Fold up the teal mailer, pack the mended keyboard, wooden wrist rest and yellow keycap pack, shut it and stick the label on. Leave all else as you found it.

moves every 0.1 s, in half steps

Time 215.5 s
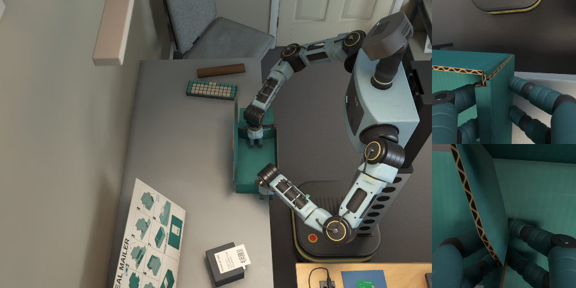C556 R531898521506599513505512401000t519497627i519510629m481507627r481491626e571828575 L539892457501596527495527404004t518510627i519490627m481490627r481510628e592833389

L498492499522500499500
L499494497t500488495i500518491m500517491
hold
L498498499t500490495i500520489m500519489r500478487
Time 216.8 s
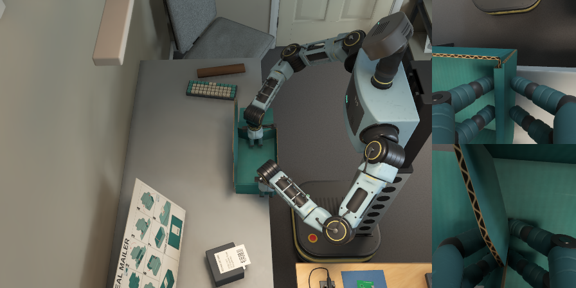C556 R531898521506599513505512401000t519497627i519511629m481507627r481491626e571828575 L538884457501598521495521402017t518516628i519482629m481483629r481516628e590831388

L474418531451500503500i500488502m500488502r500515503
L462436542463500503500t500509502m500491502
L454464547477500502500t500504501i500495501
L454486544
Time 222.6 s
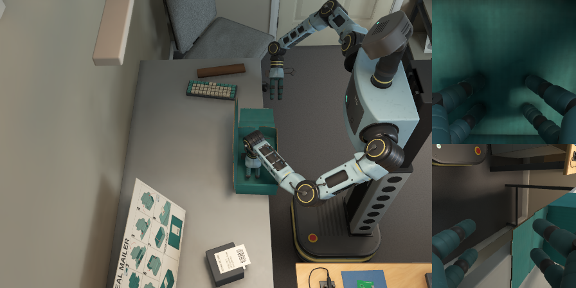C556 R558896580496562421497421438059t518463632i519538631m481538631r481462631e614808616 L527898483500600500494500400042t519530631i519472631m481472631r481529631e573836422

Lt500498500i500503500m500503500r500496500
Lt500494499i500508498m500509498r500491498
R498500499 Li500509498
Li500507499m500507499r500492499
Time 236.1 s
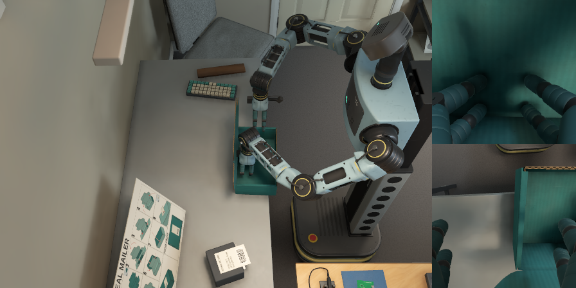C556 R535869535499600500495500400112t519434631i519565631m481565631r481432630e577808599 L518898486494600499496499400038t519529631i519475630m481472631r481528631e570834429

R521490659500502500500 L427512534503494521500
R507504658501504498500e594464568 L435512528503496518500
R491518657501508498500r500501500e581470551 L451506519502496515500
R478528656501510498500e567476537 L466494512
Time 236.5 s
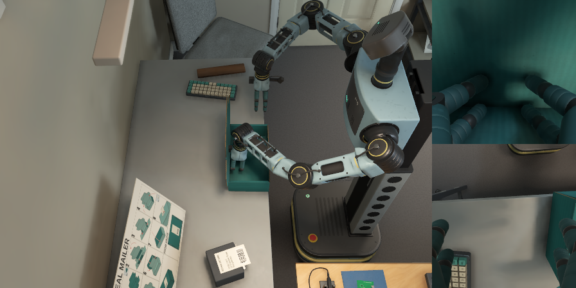C556 R537868560500600499494499400112t519434631i519566631m481566631r481433631e593802611 L508897491486599500499499400037t519529630i519476630m481472631r481528631e568830437

R469536655503510499500e548482525 L484472507
R466538656502510501500 L501438506502500504500
R470536653502510501500 L519402507502500501500i500497500m500499500r500501500
R473534646502510501500 L533374511501500498500i500498500
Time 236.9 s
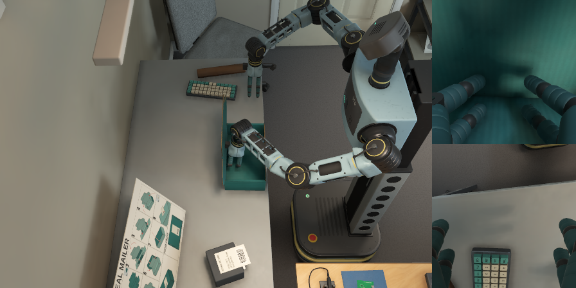C556 R531874585500600499488499401112t519434631i519566631m481566631r481434631e600800615 L506890493483599500499500400040t518529631i519472631m481472631r481528631e566829435

R477532627502508501500 L539364501500500496500
R482526597503506502500 L538368474
R488516561 L533378440500500496500
R494508529 L527392404e497474411
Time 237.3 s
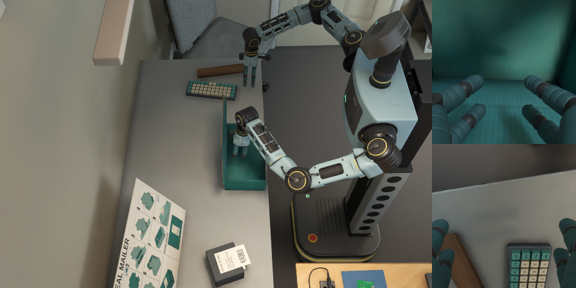C556 R528879602500600499485499401112t519434631i519566631m481566631r481434631e600801615 L512870491485599501499501400041t518529631i519471631m481471631r481529631e565826428

R499502509502502501500 L524400378e504474399
L521404365e510466390
L520406359e512444383
L520406359e515424377
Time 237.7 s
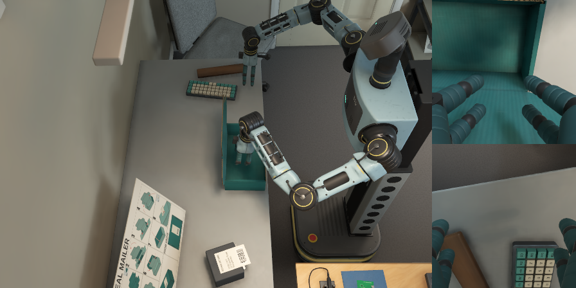C556 R528879603500600499484499401112t519434631i519566631m481566631r481434631e600801615 L515855472485599501499501400041t518529631i519471631m481471631r481529631e566821411

L520408359e524412378
L520408362e534418389
L520416371e541428405
L518430396e535438430
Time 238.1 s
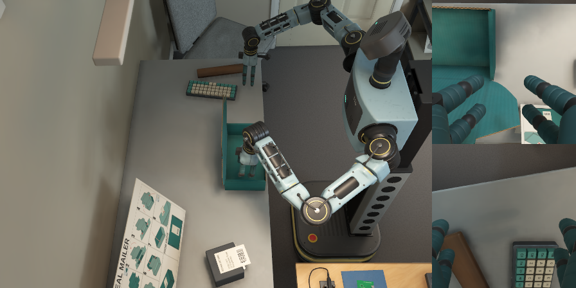C556 R528879604500600499484499401112t519434631i519566631m481566631r481434631e600801615 L517841451485599501499501400041t518529631i519471631m481471631r481529631e571809393

L514450424
L509470456
hold
hold
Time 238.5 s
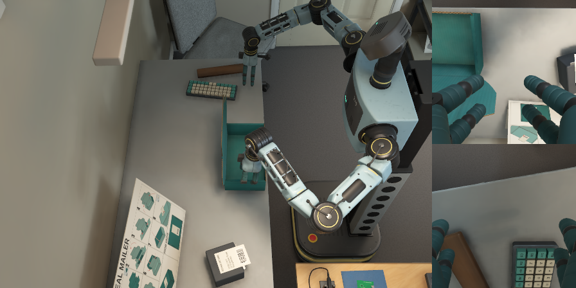C556 R528879603500600500484499401112t519434631i519566631m481566631r481434631e600801615 L519835442486599501499501400041t518529631i519471631m481471631r481529631e575804386

L503498495
hold
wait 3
R503498499 L502500497
R506496499 L504500493
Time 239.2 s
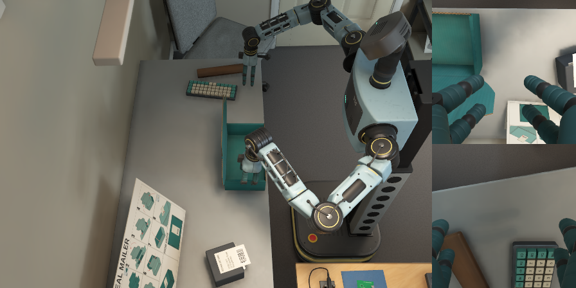C556 R528879603500600500484500401112t519434631i519566631m481566631r481434631e600801615 L519835442486599501499501400041t518529631i519471631m481471631r481529631e575803386

hold
hold
hold
hold
hold
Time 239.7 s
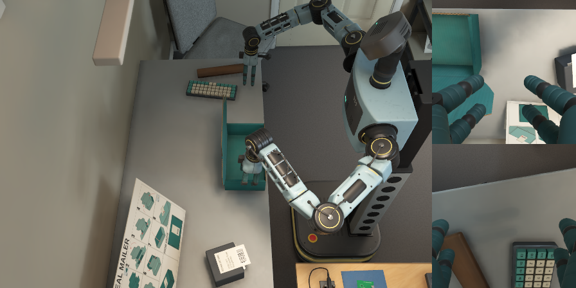C556 R528879603500600500484500401112t519434631i519566631m481566631r481434631e601801615 L519835441486599501499501400041t518529631i519471631m481471631r481529631e575803385

B505501500
B514503500
B526506499
B537509498
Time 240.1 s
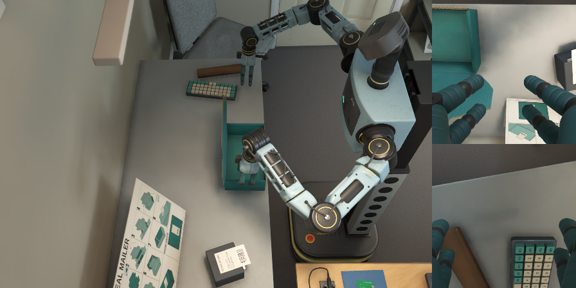C556 R524879603499600499484499401112t519434631i519566631m481566631r481434631e595801614 L515834440485599501499501400041t518529631i519471631m481471631r481529631e570803384

R493502496 L493504496 B545511498
B550512498
B551512498
B548511498
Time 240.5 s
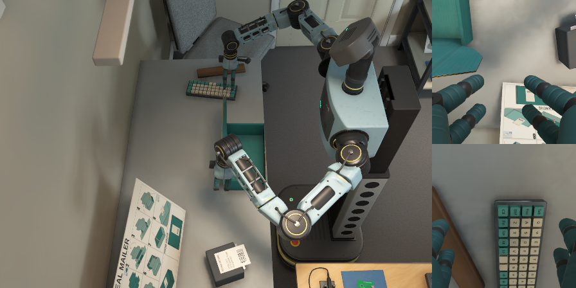C556 R503879598500600500483500401112t519434631i519566631m481566631r481434631e576801609 L493835436486599501498501400041t518529631i519471631m481471631r481529631e549803380

B542510499
B535508499
B524506499
B512503500
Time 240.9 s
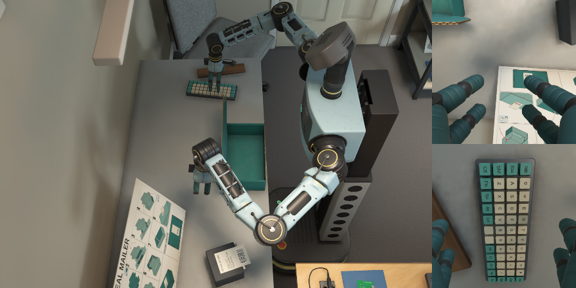C556 R488879595500600500483500401112t519434631i519566631m481566631r481434631e562800606 L477835433486599501498501400041t518529631i519471631m481471631r481529631e533803377

hold
hold
hold
hold
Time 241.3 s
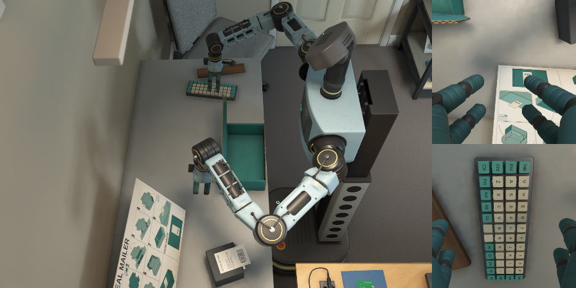C556 R488879595499600500483499401112t519434631i519566631m481566631r481434631e561800606 L478834433486599501498501400041t518529631i519471631m481471631r481529631e533803376

hold
hold
hold
hold
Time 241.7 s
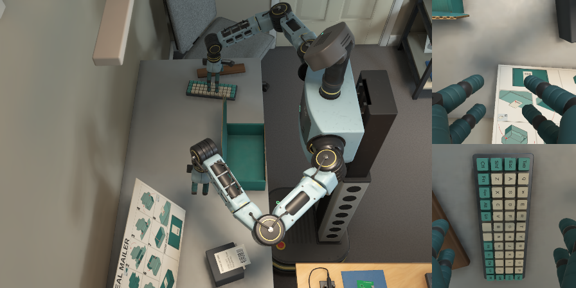C556 R487879595500600500483500401112t519434631i519566631m481566631r481434631e560801606 L477835432486599501498501400041t518529631i519471631m481471631r481529631e533803376

R496512500
R483530501
R471556501
R466574502
